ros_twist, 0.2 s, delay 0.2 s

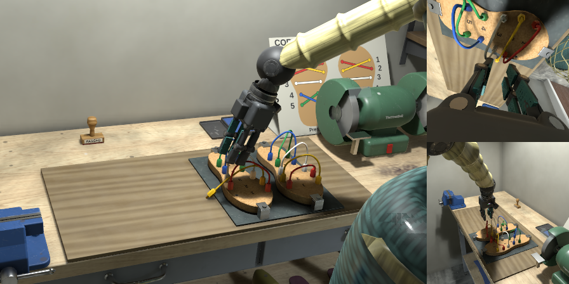R 726 -233 986, 17 27 -95, -96 25 -10, 30. Camera -191 627 1652, 67 -58 -46, -62 -78 8

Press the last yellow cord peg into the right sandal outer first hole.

twist: {linear: {x: 0.011, y: 0.036, z: -0.037}, angular: {x: 0.00, y: 0.00, z: 0.00}}
gripper: {position: 0.030}
